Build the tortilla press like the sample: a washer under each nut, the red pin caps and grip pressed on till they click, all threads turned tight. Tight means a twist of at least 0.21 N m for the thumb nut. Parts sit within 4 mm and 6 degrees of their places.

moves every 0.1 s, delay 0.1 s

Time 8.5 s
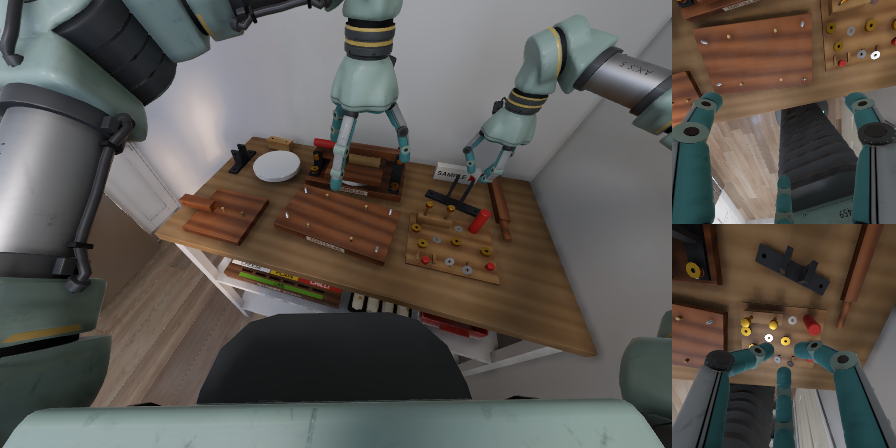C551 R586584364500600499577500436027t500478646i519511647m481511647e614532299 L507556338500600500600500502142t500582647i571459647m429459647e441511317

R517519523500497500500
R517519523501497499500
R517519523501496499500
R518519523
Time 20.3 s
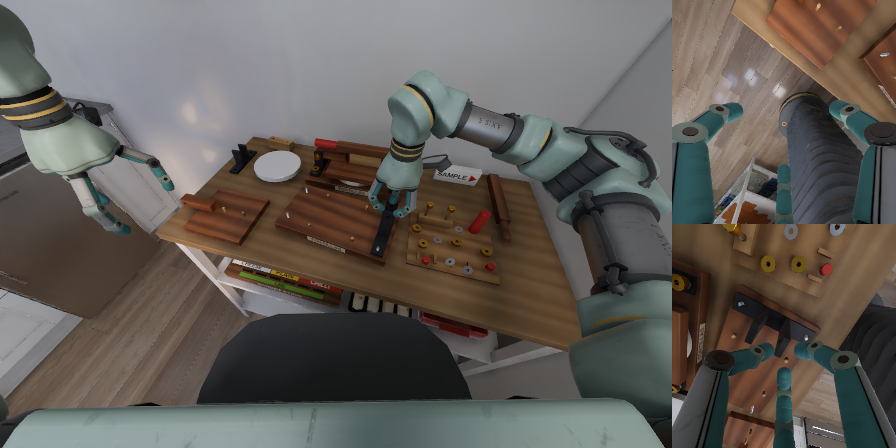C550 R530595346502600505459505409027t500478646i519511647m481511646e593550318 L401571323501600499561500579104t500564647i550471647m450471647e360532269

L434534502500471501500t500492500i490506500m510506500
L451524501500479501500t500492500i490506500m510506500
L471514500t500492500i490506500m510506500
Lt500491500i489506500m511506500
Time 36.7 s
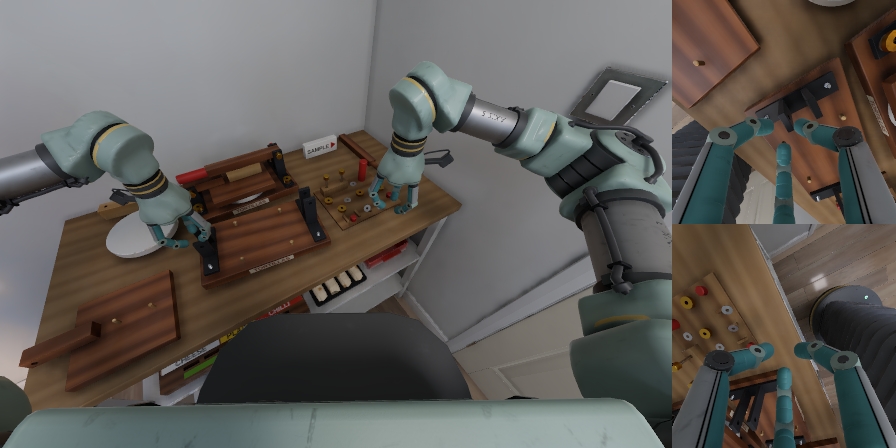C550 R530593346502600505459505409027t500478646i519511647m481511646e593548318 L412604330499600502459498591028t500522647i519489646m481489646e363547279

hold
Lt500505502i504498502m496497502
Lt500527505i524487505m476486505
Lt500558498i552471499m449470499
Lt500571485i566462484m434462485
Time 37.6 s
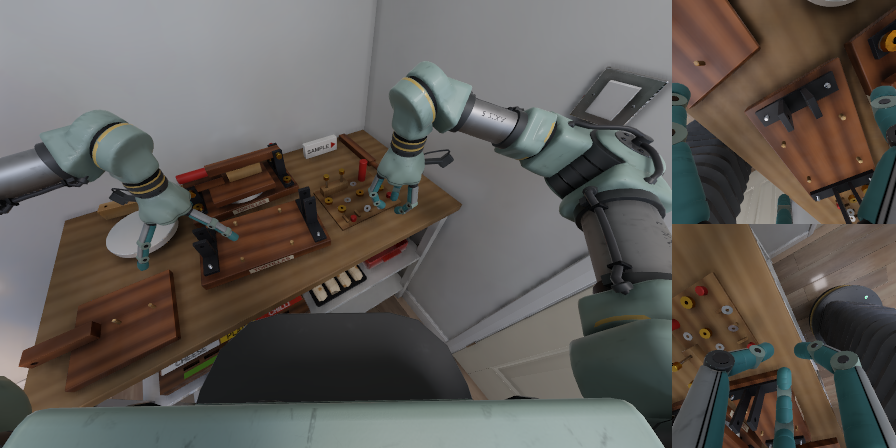C550 R530593346502600505459505409027t500478646i519511647m481511646e593548318 L412604330499600502459498591142t500601634i593447631m407447631e363547279

hold
L484498506500494500500t500501498
L466498513500488500500
L444498522500482500500
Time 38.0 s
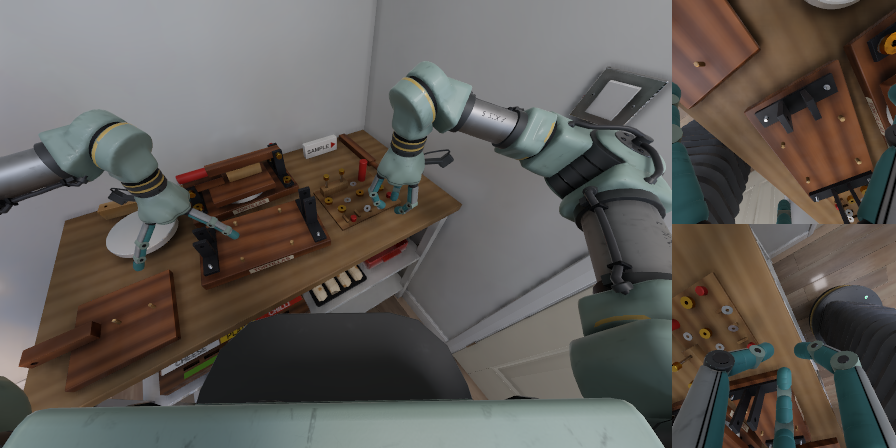C550 R530593346502600505459505409027t500478646i519511647m481511646e593548318 L410604331499600502457498590142t500609627i595445629m405445629e362547278

L431500526500478499500
L423504529500476499500
L421510530499475500500
L422518529499476500500
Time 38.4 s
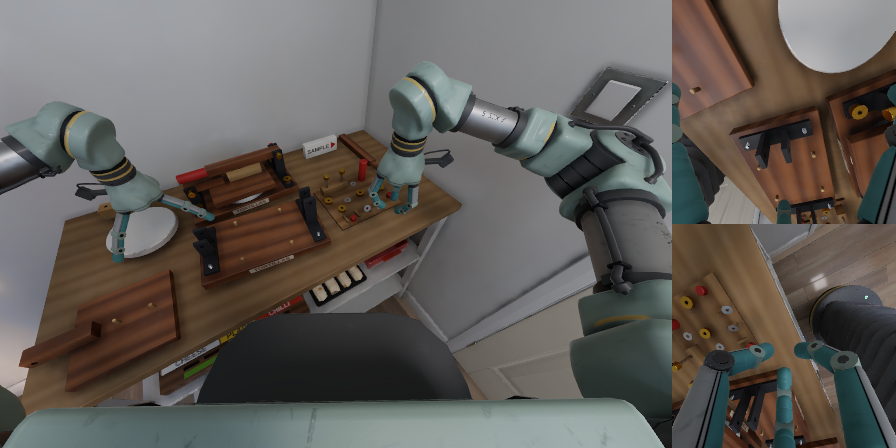C550 R530593346502600505459505409027t500478646i519511647m481511646e593548318 L390604339500600501438499578142t500609627i595445629m405445629e360547274

L425526529499476501500
L427532528500477501500
L430536527500478501500
L445537521500483501500
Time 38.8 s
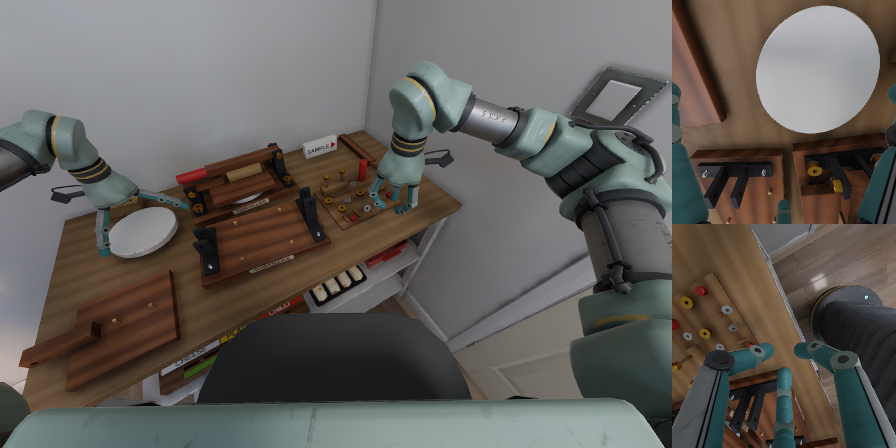C550 R530593346502600505459505409027t500478646i519511647m481511646e593548317 L366613348500600500420501560142t500609627i595445629m405445629e362550277

L462535514501488501500
L481525507
L492513502501497501500
hold
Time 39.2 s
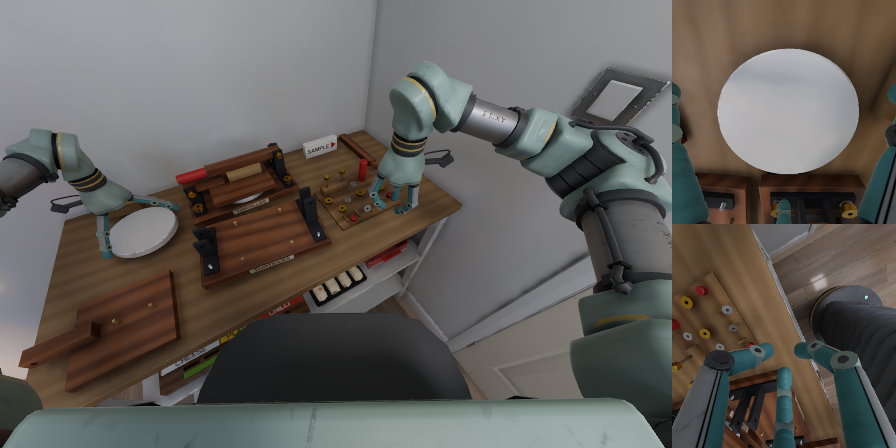C551 R530593346502600504459505409027t500478646i519511647m481511646e593548317 L354623353500600500413500549142t500609627i595445629m405445629e366555283

hold
L502499499
hold
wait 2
L502502500
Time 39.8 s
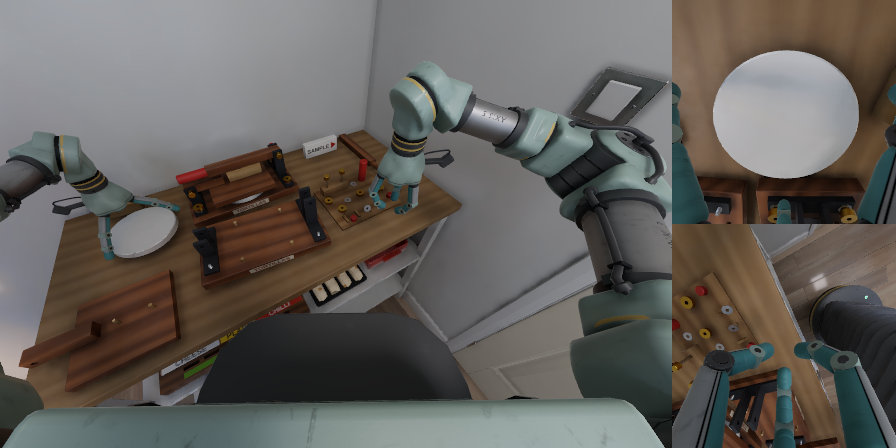C550 R530593346502600505459505409027t500478646i519511647m481511646e593548317 L353624353500600500412500548142t500609627i595445629m405445629e366556283

L503507501
L503512501
L502514500
L501515499
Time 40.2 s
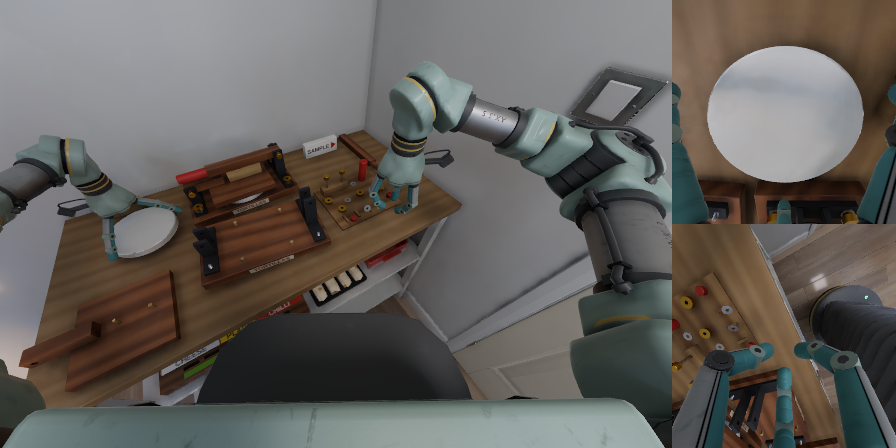C550 R530593346502600505459505409027t500478646i519511647m481511646e593548317 L354627354500600500412500548142t500609627i595445629m405445629e367557284

L501514499
L501510499
hold
hold
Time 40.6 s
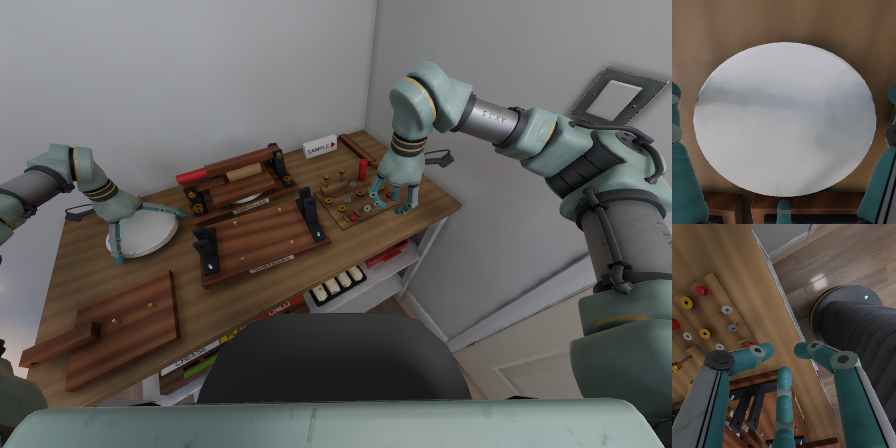C550 R530593346502600505459505409027t500478646i519511647m481511646e593548317 L354631354500600500412500548142t500609627i595445629m405445629e367559285

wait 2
Lt500491507i492504506m508505506
Lt500488510i489506508m512507509
Li489506508
Lt500487509i491505506m510505507
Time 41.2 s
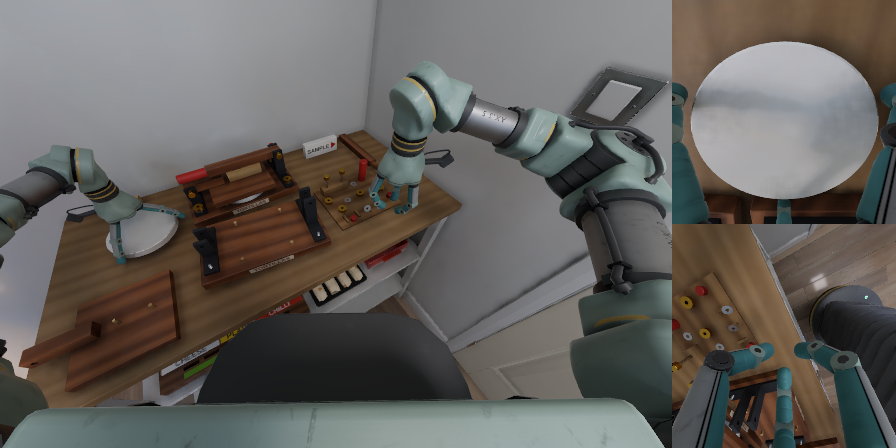C550 R530593346502600505459505409027t500478646i519511647m481511646e593548317 L354632354500600500412500548142t500602633i590448633m411449633e367560285

Lt500494504i493504505
Lt500499500i498501501m502501501
Lt500491504i485508508m514509508
Lt500480508i471516511m528517511
Lt500471510i461522512m539523512
hold
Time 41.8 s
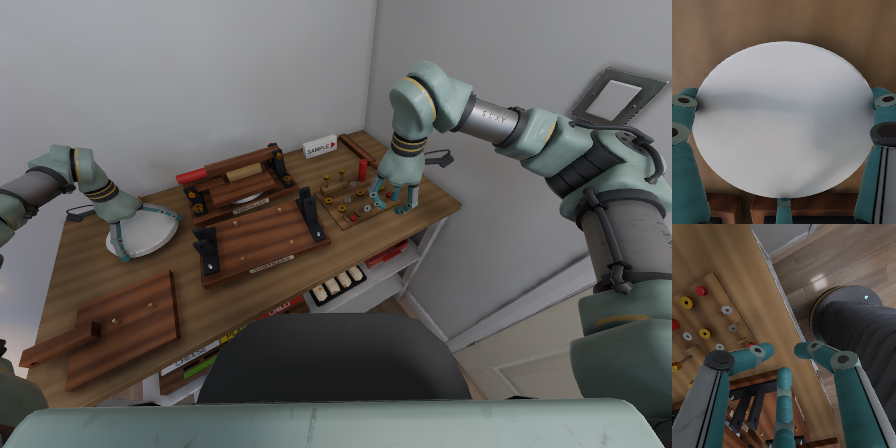C550 R530593346502600505459505409027t500478646i519511647m481511646e593548317 L354631354500600500412500548142t500595638i581453639m419453638e367560285

Li464521511
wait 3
L501491498
L503481498
L513466498
L526452498501501500500
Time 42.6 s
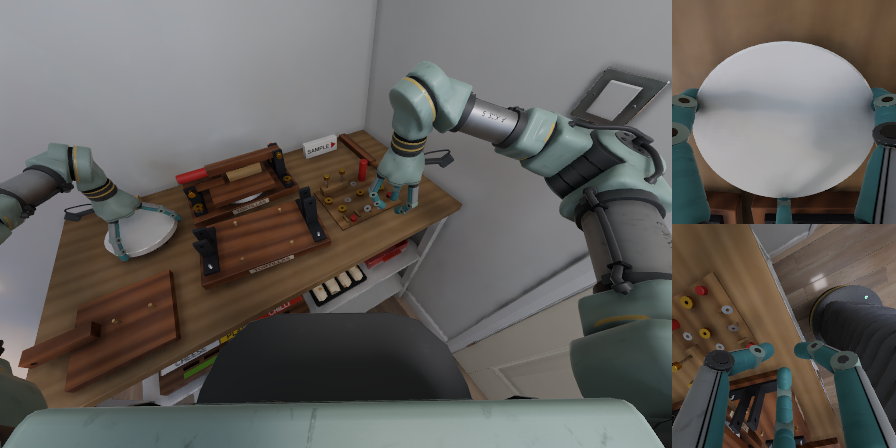C551 R530593346502600504459505409027t500478646i519511647m481511646e593548317 L354630354500600500412500548142t500595638i581453639m419453638e367559284

L540440497
L551436496500502500500
L562443495
L570455495499502500500
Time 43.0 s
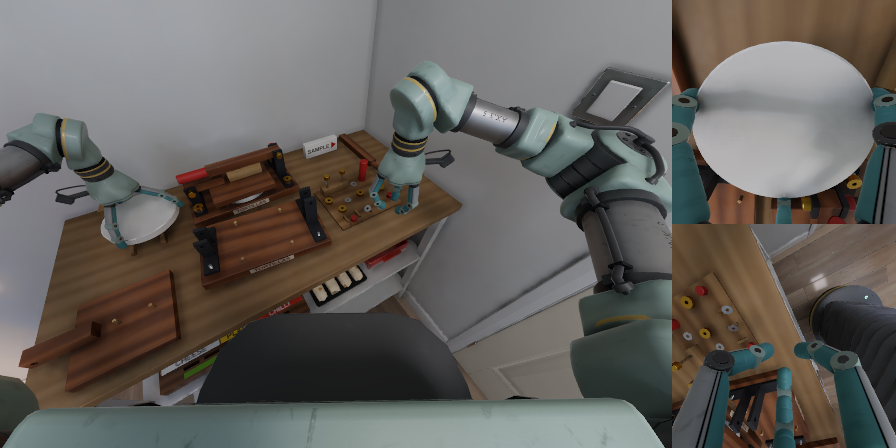C550 R530593346502600505459505409027t500478646i519511647m481511646e594548317 L366613353500600501413499549142t500595638i581453639m419453638e365552282

L577472495500502500500i465522511m536522511
L582484495500503500500e512495518
L585492494e516496523
L586495494500503500500
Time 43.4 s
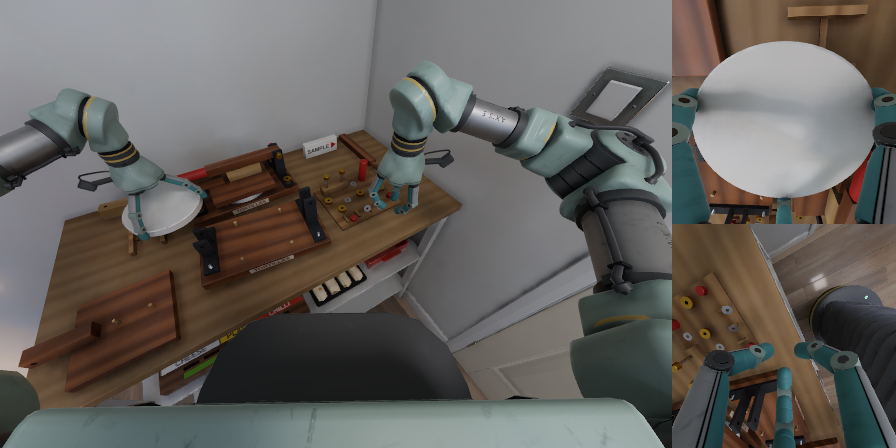C551 R530593346502600504459505409027t500478646i519511647m481511646e593548317 L389605352499600500414499551142t500595638i581454639m419453638e366548284

L586496494
L586496494500503499500
L586497495500503499500
L584502494
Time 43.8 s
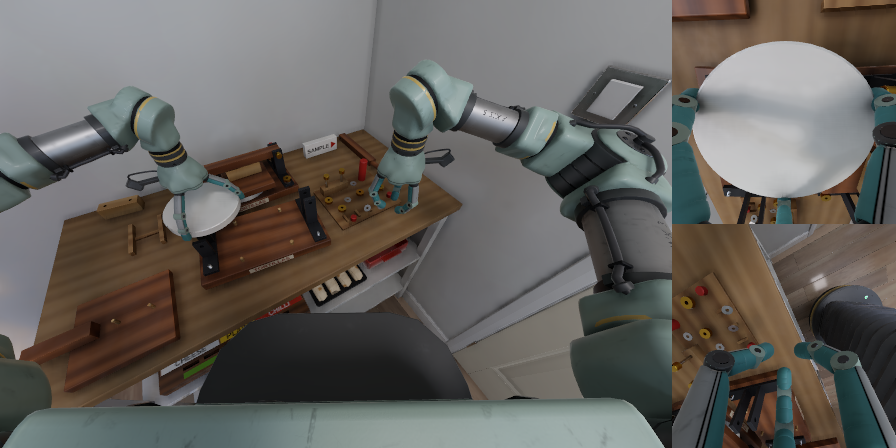C551 R530593346502600504459505409027t500478646i519511647m481511646e593548317 L415604351499600501416499553142t500595638i581454639m419453638e372547292

L576519495500502500500
L564537495500502500500
L547548496t500471510i466522511m535523511
L531547497
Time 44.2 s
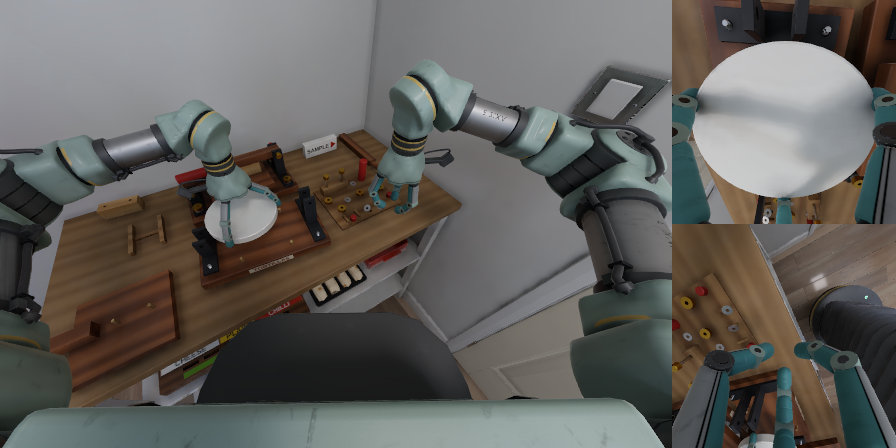C551 R530593346502600505459505409027t500478646i519511647m481511646e593548317 L437611350499600500417499555142t500595638i581454639m419453638e383551303

L517533498
L508517498
hold
hold
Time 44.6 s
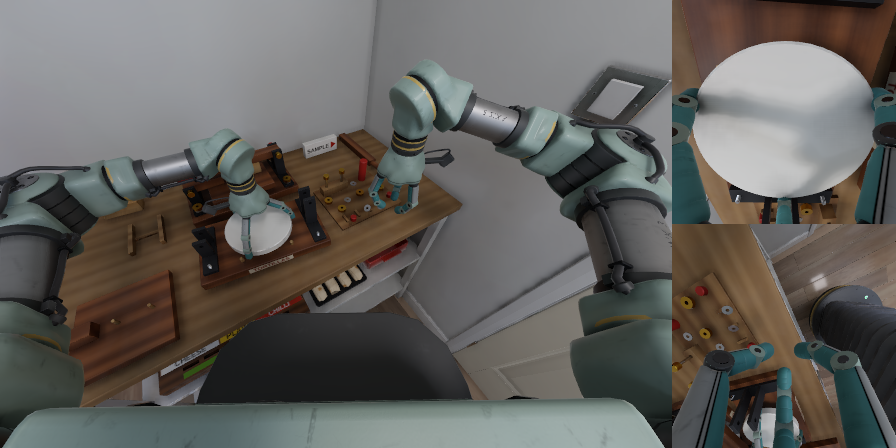C551 R530593346502600504459505409027t500478646i519511647m481511646e593548317 L444622349499600500417499556142t500595638i581454639m419454638e388559306

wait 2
L500498499
L500500499499501500500
L500502499
L501504499
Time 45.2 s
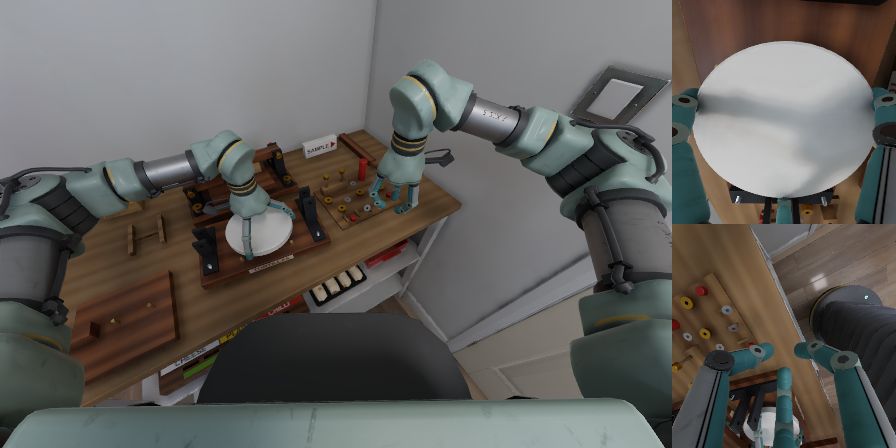C551 R530593346502600504459505409027t500478646i519511647m481511646e593548317 L444622350500600500417499556142t500595638i581454639m419454638e388560307

L501504499
L501505499
L500504499
L500505498i467522511m534524511
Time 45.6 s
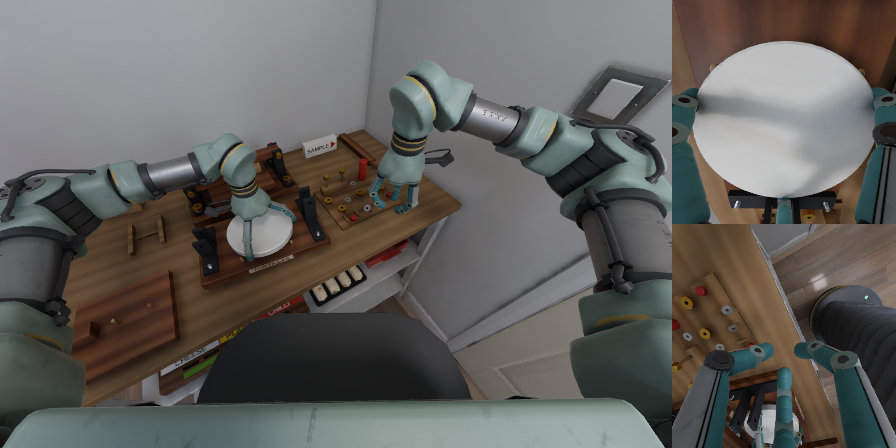C551 R530593346502600504459505409027t500478646i519511647m481511646e593548317 L444624350500600500418500557142t500595638i581454639m419454638e388561307

L500504498
L500504498
L500504499
L500504499
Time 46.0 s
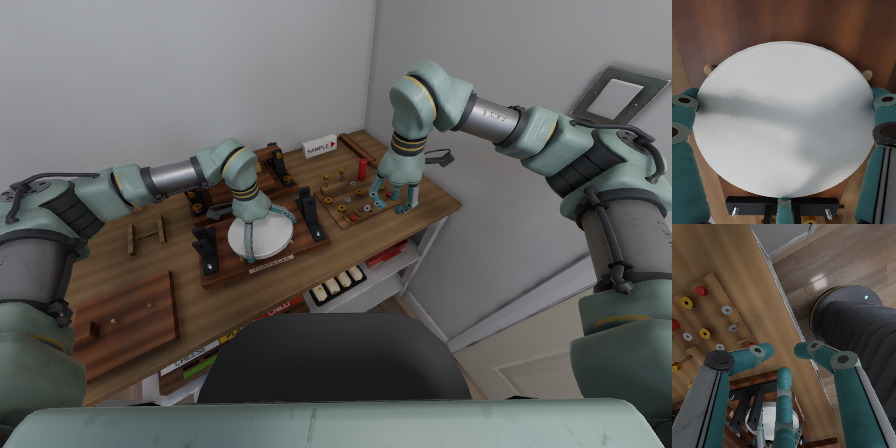C551 R530593346502600504459505409027t500478646i519511647m481511646e593548317 L444627349500600499418500557142t500595638i581454639m419454638e388562307

L501503499
hold
Lt499470510i468523511
L500497499500500500500
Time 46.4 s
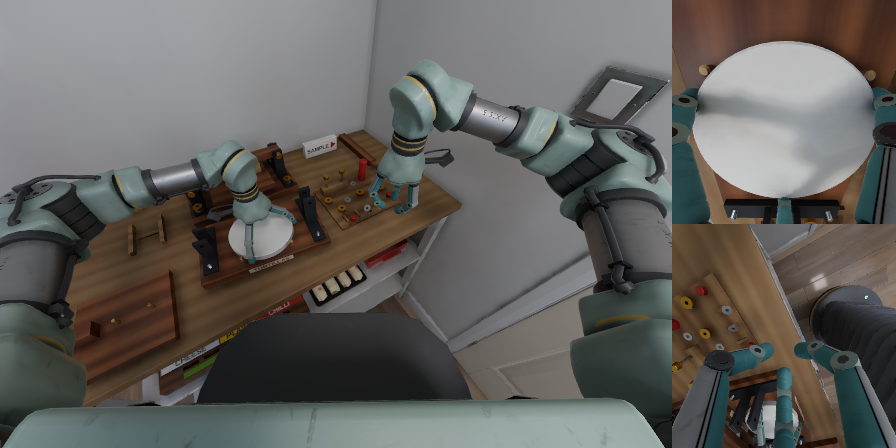C550 R530593346502600505459505409027t500478646i519511647m481511646e593548317 L444628350500600500418500557142t500595638i581454639m419454638e388563307

hold
hold
hold
hold
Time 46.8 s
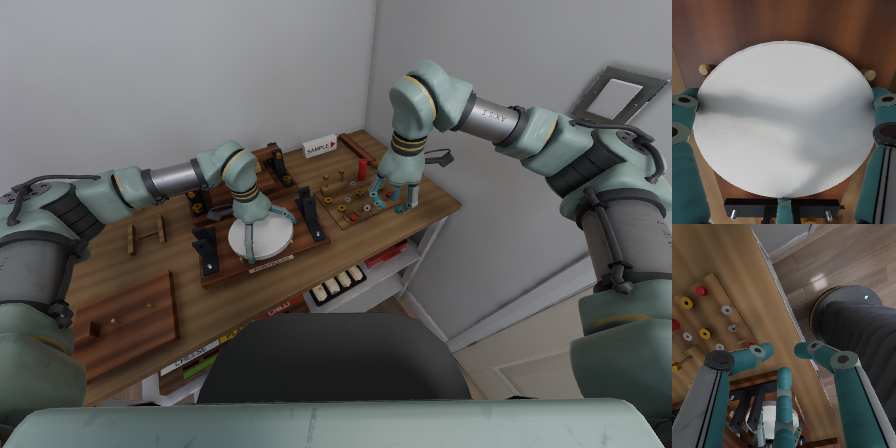C551 R530593346502600504459505409027t500478646i519511647m481511646e593548317 L444627350500600500418500557142t500595638i581454639m419454639e388563306

hold
L501498496500496501500t499463511i461527511m540528511
L502498494500492501500t500456511i452532509m550533509
L502498494500492501500t500455511i450533509m551534509
L502498494m552534509
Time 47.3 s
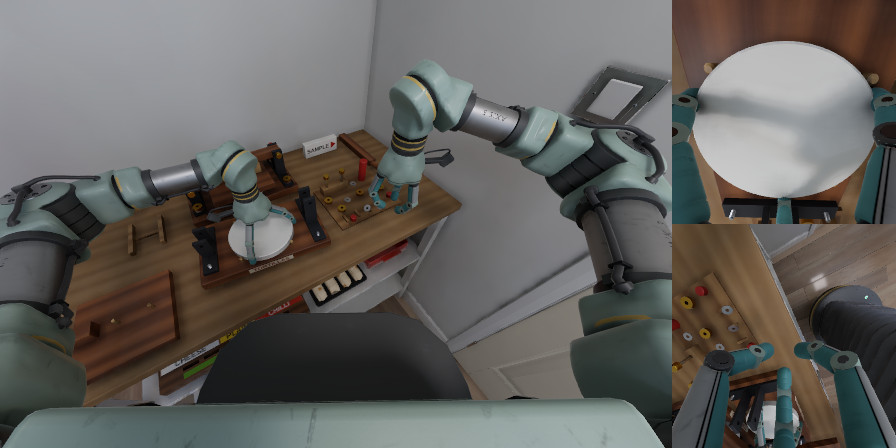C551 R530593346502600505459505409027t500478646i519511647m481511646e593548317 L444627349500600500415499553142t500595638i581454639m419454639e388563306

L503498488499496501500i450533509
L504498482499496501500
L506498475499495501500
L507498470499494500500
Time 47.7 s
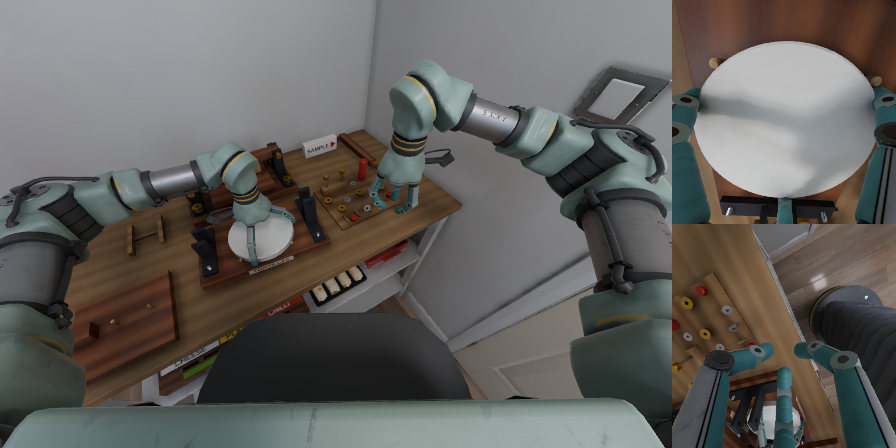C551 R530593346502600504459505409027t500478646i519511647m481511646e593548316 L444627347500600501413499550142t500596637i580455640m418455639e388563305

L508499466499493500500t500456512i444531507m557530508
L509499465499494501500
L509498468500494501500
L509499469499495501500
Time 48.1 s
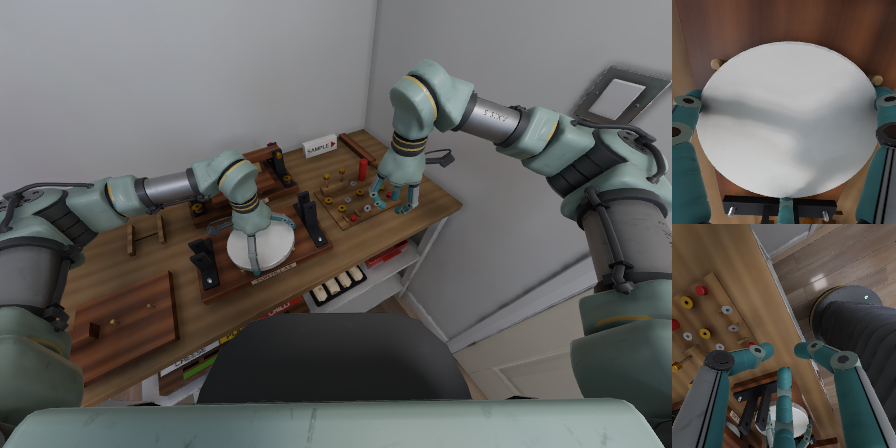C551 R530593345502600505459505409027t500478646i519511647m481511646e593548317 L446627340500600501410499544142t500597637i578455640m417457638e386564304

L509499470499495500500
L509498470499495500500
L509498469499495500500
L509498469499495501500
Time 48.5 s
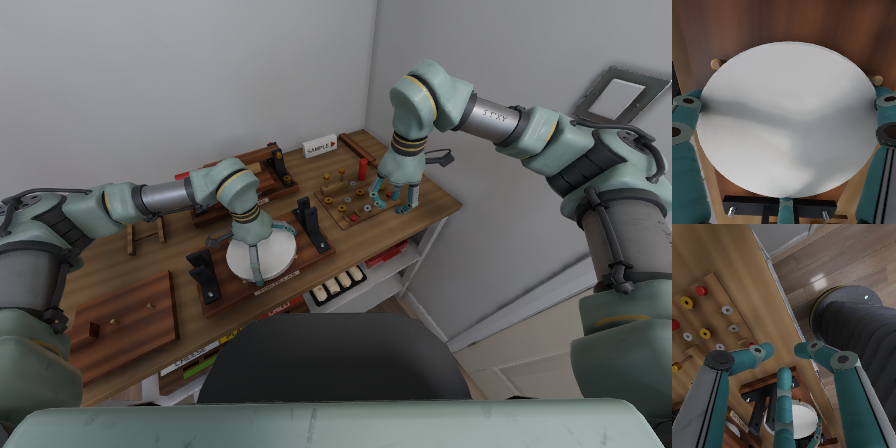C551 R530593346502600504459505409027t500478646i519511647m481511646e593548316 L448627332500600500408500539142t500597637i578455640m417457638e385565302

L507498475
hold
hold
hold
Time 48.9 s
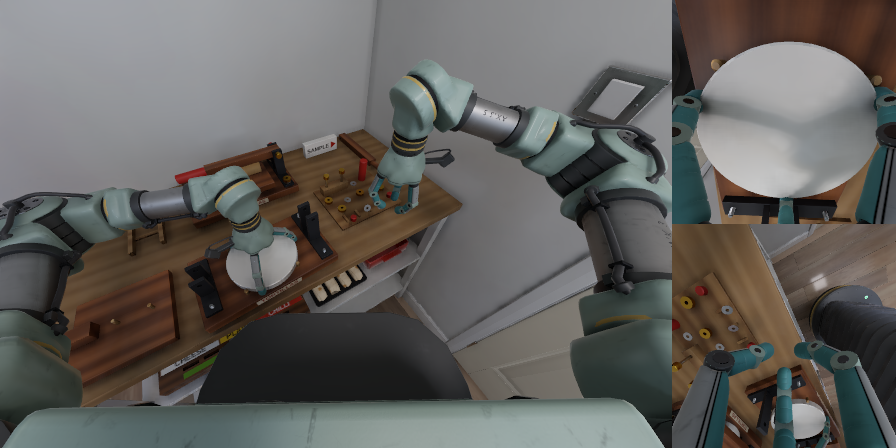C551 R530593346502600504459505409027t500478646i519511647m481511646e593548317 L450627327499600500407499536142t500597637i578455640m417457638e384567302

hold
L502498494
hold
hold
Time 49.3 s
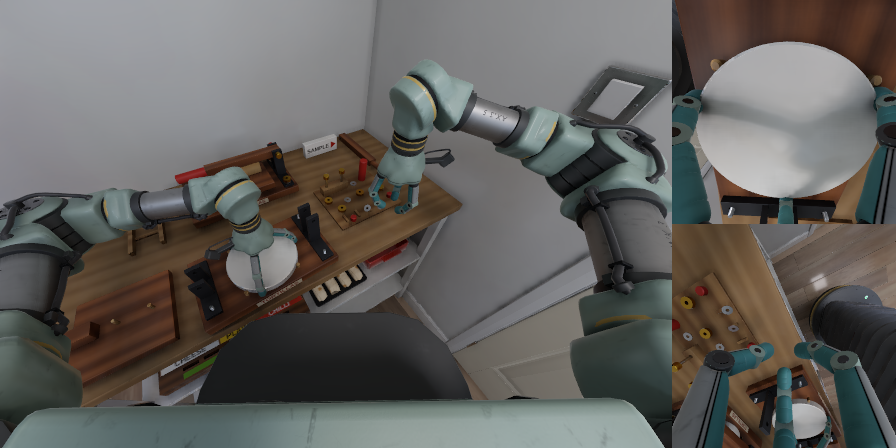C551 R530593346502600504459505409027t500478646i519511647m481511646e593548317 L450627327499600500407499536142t500597637i578455640m418456638e384567302

Lt500463511i454528508m549526510
Lt500485507i481512508m520511509
Lt500501500i501500500m499500500
Lt500502499i501499499m499499499
L501498497500500500500t500502498i502499498m498498498
Lt500502497i503498497m498498498
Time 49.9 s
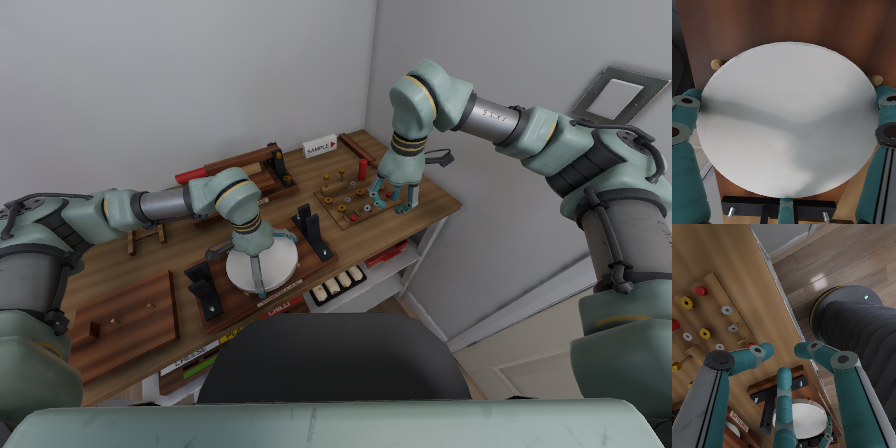C551 R530593346502600505459505409027t500478646i519511647m481511646e593548317 L450627326499600500407499536142t500600636i580454639m415455637e384567302

Lt500509491i512493493m490492493
Lt500513488i513492492m490491493
Lt500508493i511494493m493493494
Lt500503498i505497496
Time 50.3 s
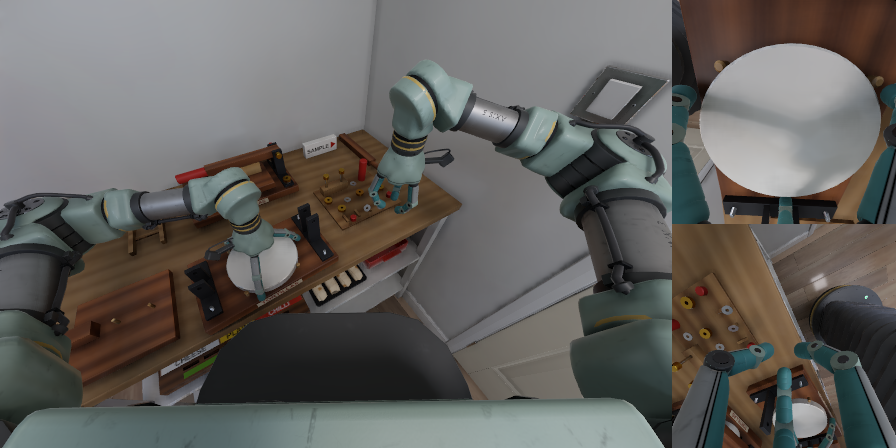C550 R530593346502600505459505409027t500478646i519511647m481511646e593548317 L450627326499600500407500536142t500607628i590448633m406448631e384567303

Lm500499499
Lt500502499i501499498
L501494499
L501485499
L501473499
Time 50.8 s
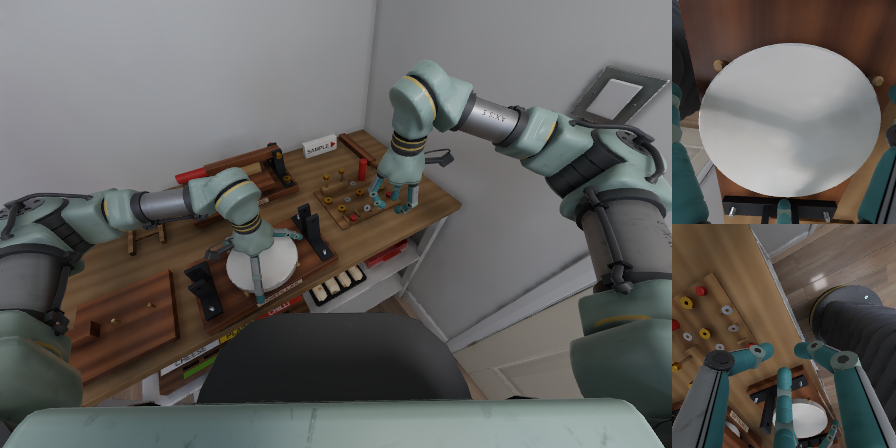C550 R530593346502600505459505409027t500478646i519511647m481511646e593548317 L450627326499600500407500536142t500610627i594446630m405446629e384567303

L500463499t500499500
L500452499i502499498
L500441499
L501439499
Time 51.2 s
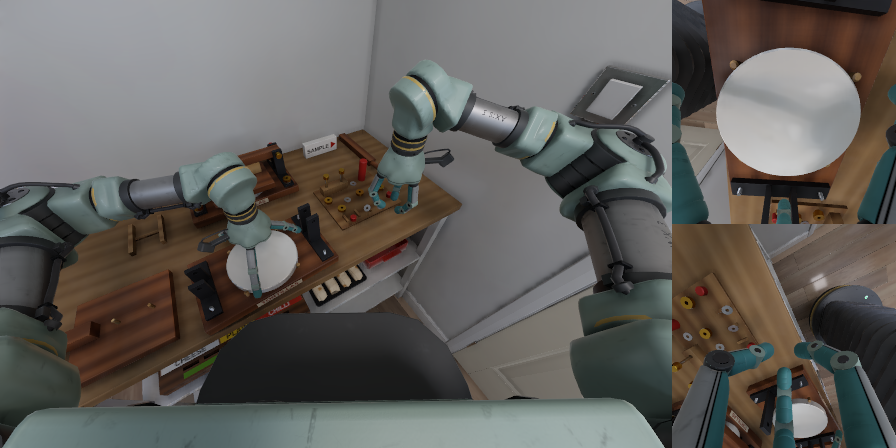C550 R530593346502600504459505409027t500478646i519511647m481511646e593548317 L450617326499600500407499536142t500609627i593446630m405446629e384561304

L501446499
L501461499
L500477499
L500489499
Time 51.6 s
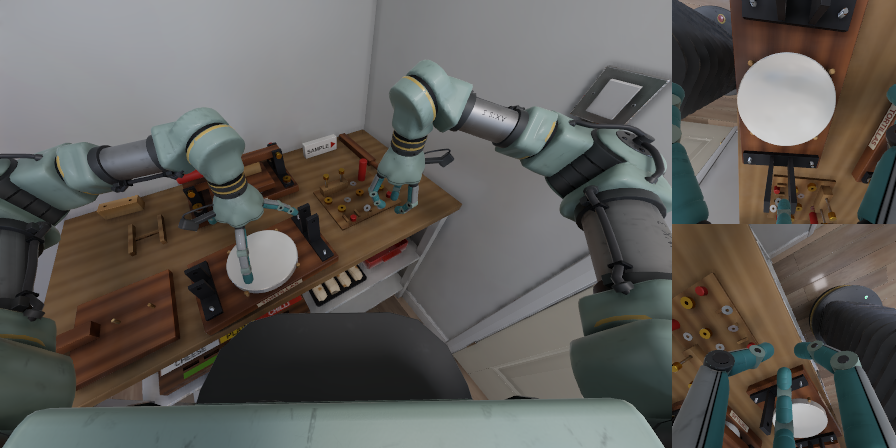C550 R530593346502600505459505409027t500478646i519511647m481511646e593548317 L450601326499600500407499536142t500608627i593446630m405446629e384551305

hold
hold
hold
Lt500499501i501500499m500500501
Lt500493507i495503505m506503506
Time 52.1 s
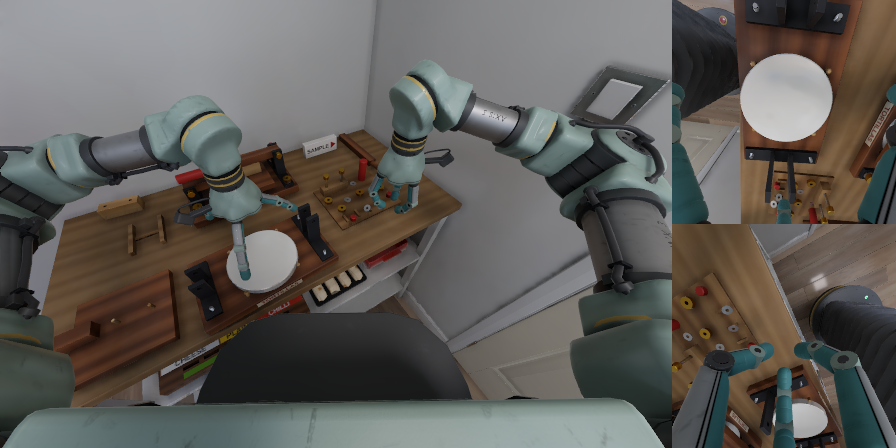C550 R530593346502600505459505409027t500478646i519511647m481511646e593548317 L450598326499600500407500536142t500608627i593446630m405446629e384549305

Lt500484513i487508511m515509512
Lt500477517i480511515m521512516
Lt500480513i482511512m519511512
hold
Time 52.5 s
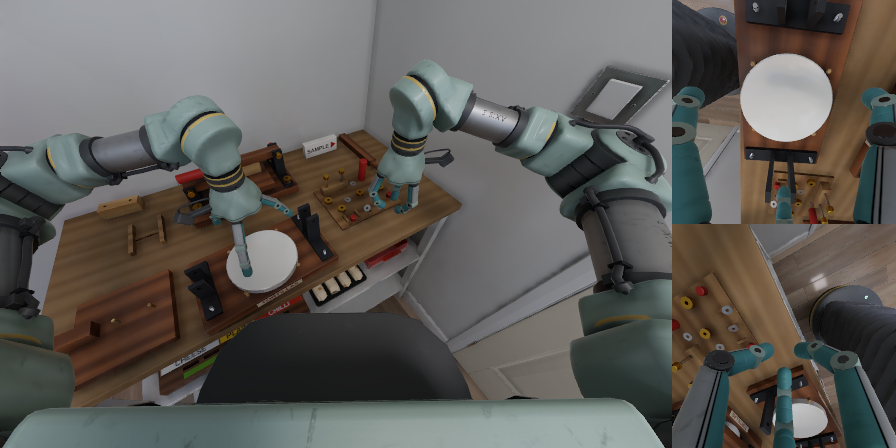C550 R530593346502600505459505409027t500478646i519511647m481511646e593548317 L450598326499600500407500536142t500590642i580454642m420454642e384549305

hold
hold
Li499500501
L505496503500502500500t500492500i491505501m508505501
L512491510500507500500t500488500i488506501m511506501
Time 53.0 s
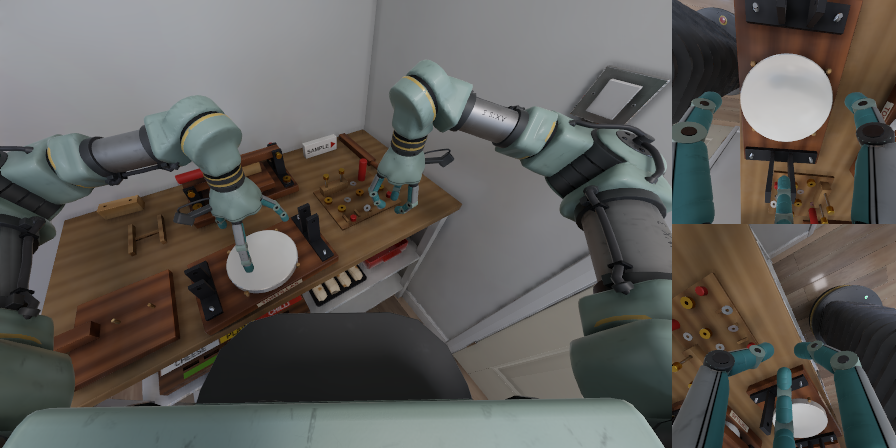C550 R530593346502600505459505409027t500478646i519511647m481511646e593548317 L450598326499600500407500536142t500582647i572459646m429459646e384549305

L519488518500511500500t500489500m510506500
L524486523500514500500t500492499i491505499m509505499
L527488525500515500500t500494499i491505499m509505499
L528492526500516500500t500495500i491505500m510505500
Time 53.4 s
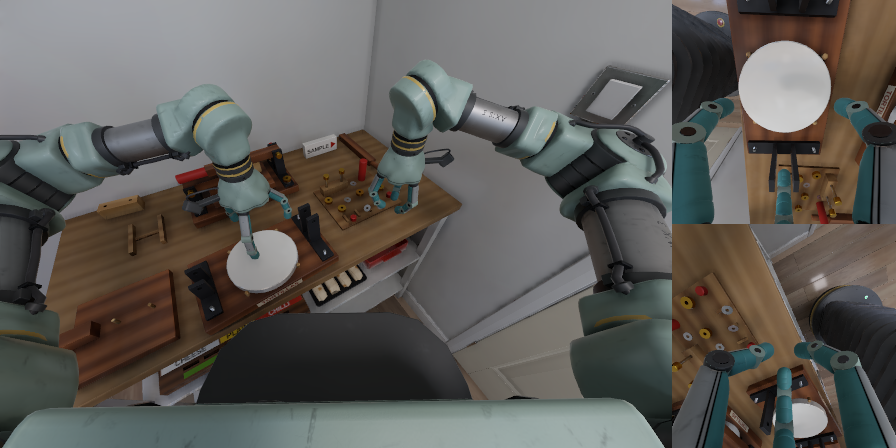C550 R530593346502600505459505409027t500478646i519511647m481511646e593548317 L454596331499600499410500544121t500569647i559466647m441466647e389547309

L528495526500516500500t500494500i490506500m511506500
L528498527501516500500t500493500i489506500m511506500
L528498527501516500500t500492500i490506500m510506500
L528499527501517500500t500492500i490506500m510506500
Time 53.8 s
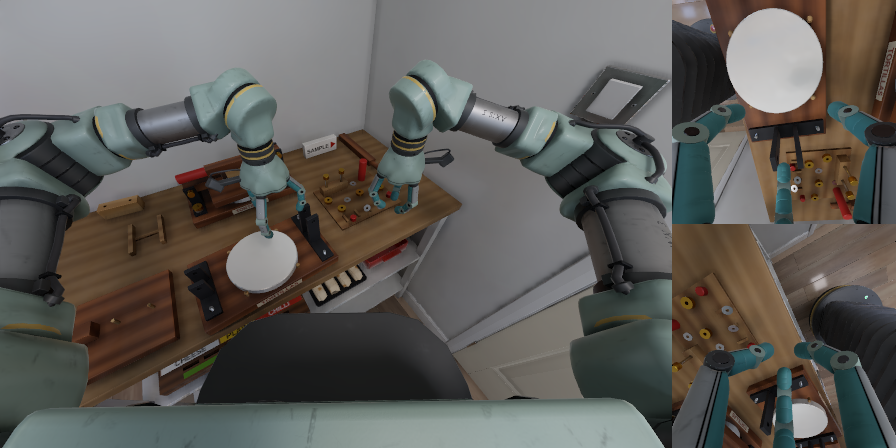C551 R530593346502600505459505409027t500478646i519511647m481511646e593548317 L463594339499600499419500559097t500561646i547473647m453473647e398543314

L528499527500517499500t500492500i490506500m510506500
L528499527500517499500t500491500i490506500m510506500
L528499527500516499500t500491500i490506500m510506500
L528499527501516500500t500488500i489506500m510506500
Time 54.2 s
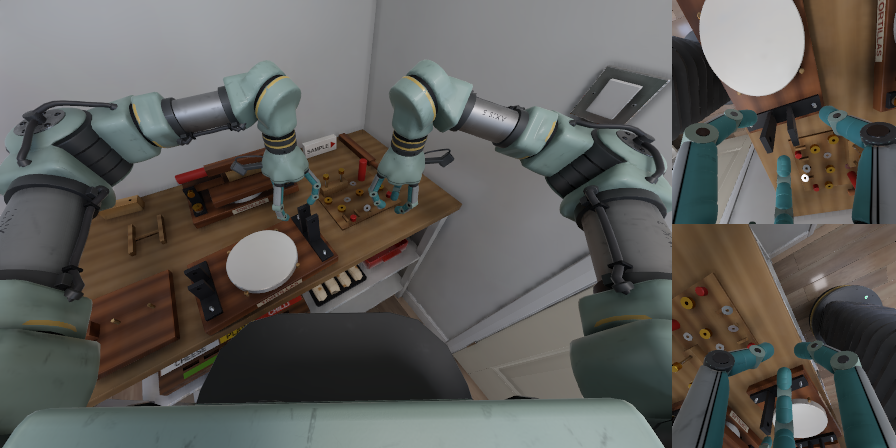C551 R530593346502600505459505409027t500478646i519511647m481511646e593548317 L472594348499600499431500572073t500551646i536479647m465480647e408541319

L528499527501516500500t500488500i490506500m510506500
L528498527501516500500t500488500i495503500m504503500
L528498527501517500500t500488500i496502500m504502500
L528498527501517500500i499501500m501500500
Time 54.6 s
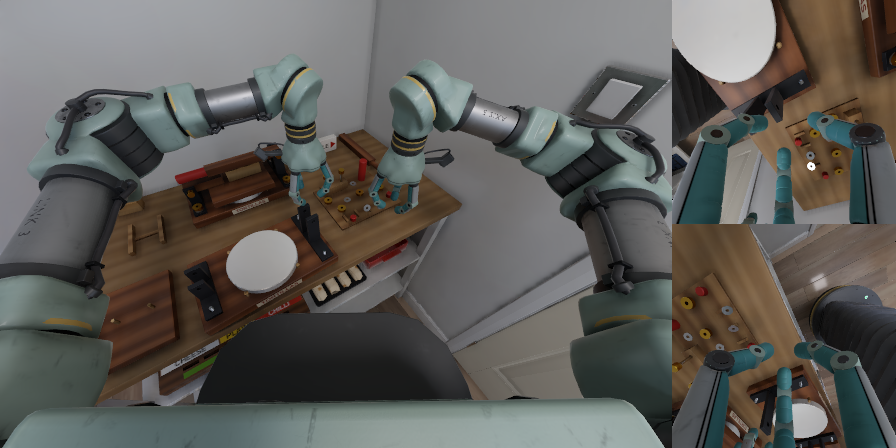C551 R530593346502600505459505409027t500478646i519511647m481511646e592548317 L480594357499600499445500583047t500537647i525486647m475486647e420539322

L528499527501517499500t500492498i486508495m514508495
L527499527501516499500t500498500i499501500m501501500
L527500526500516499500t500491497i489507495m511507495
L527500526500516500500t500479491i480512487m521512487
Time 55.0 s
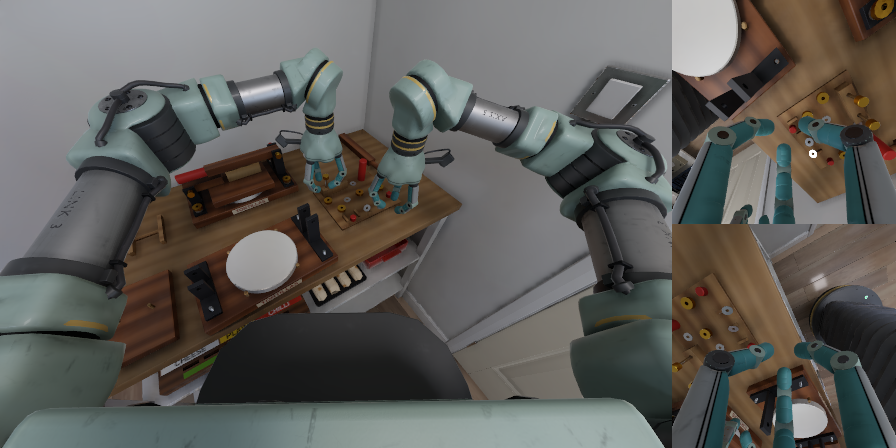C551 R530593346502600505459505409027t500478646i519511647m481511646e592548317 L489594366500600500461500592028t500527646i517490645m483490645e432538324

L526504526501516500500t500500501i505497502m495497502
L525510524501515500500i511493505
L520517519501512500500
L513523512501508500500
